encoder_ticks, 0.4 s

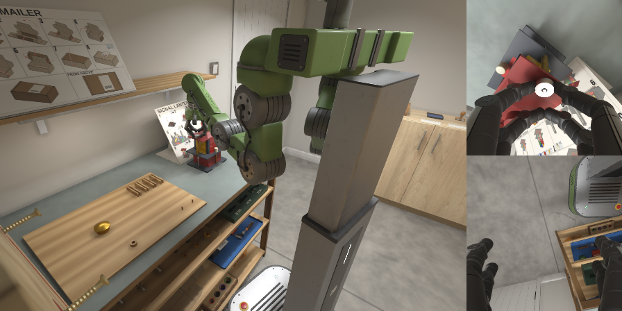R joints 73 -52 86 84 111 158 -52, 164 -463 90, 0 0 -100, 0 100 0, 126, tips 18 -74 147, 18 74 147, -18 74 147, -18 -74 147. L joints -9 -8 95 30 143 127 18, 569 88 186, 23 -18 -96, 62 79 0, 19, tips 18 17 147, 18 -18 146, -18 -5 143, -18 7 143. Torso joints 735. Base. Camera -325 650 635, 66 -58 -48, -65 -76 3
2874,1451,3021,2998,3312,3846,1462,126,18,-74,147,18,74,147,-18,74,147,-18,-74,147,1951,1955,3130,2390,3677,3495,2254,19,18,17,147,18,-18,146,-18,-5,143,-18,7,143,735,0,0,2048

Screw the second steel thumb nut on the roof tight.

2874,1451,3022,2997,3311,3847,1461,126,18,-74,147,18,74,147,-18,74,147,-18,-74,147,1990,2122,3116,2151,3713,3602,1578,4,18,7,143,18,-4,141,-18,-3,142,-18,5,142,735,0,0,2048
